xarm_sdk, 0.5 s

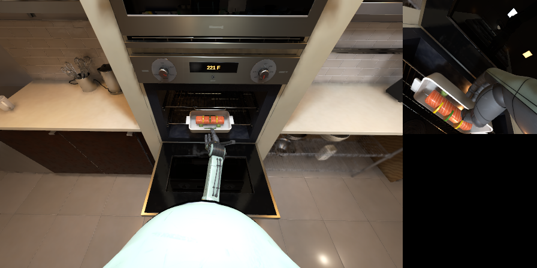R 737 -67 979, 99 12 -3, -3 0 -100, 30, tips 20 31 148, 27 80 150, 5 82 150, -17 81 145. Base. Head 0 50. Camera 107 0 1724, 64 0 -77, 0 -100 0
arm.set_servo_cartesian([736.6, -66.9, 978.9, -91.6, 0.3, -83.3])
arm.set_gripper_position(223)
arm.move_thumb(19.8, 31.4, 148.3)
arm.move_index(26.7, 79.8, 149.8)
arm.move_middle(5.3, 81.8, 149.8)
arm.move_ring(-16.6, 81.3, 145.2)
base.move(0.0, 0.0, 0.0)
head.move(0.1, 50.1)

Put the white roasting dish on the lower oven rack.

arm.set_servo_cartesian([755.5, -57.5, 994.3, -105.5, 0.1, -85.8])
arm.set_gripper_position(219)
arm.move_thumb(19.2, 31.9, 148.7)
arm.move_index(26.9, 80.5, 150.1)
arm.move_middle(5.3, 81.1, 149.5)
arm.move_ring(-16.6, 81.1, 145.2)
head.move(0.2, 50.1)
